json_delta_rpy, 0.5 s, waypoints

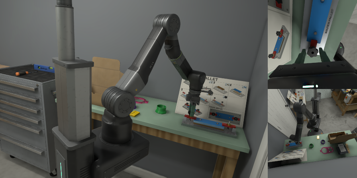R 554 -120 933, 0 0 -100, -78 -63 0, 47. Base. Camera -424 -579 1382, 68 67 -30, 72 -69 7

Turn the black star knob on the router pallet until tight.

{"arm": {"position": {"x": -0.2, "y": 0.1, "z": -0.6}, "rotation": {"roll": 0.1, "pitch": 0.1, "yaw": 28.8}, "grip": 0.27}, "base": {"forward": 0.0, "left": -0.2, "turn_left": 0.0}}
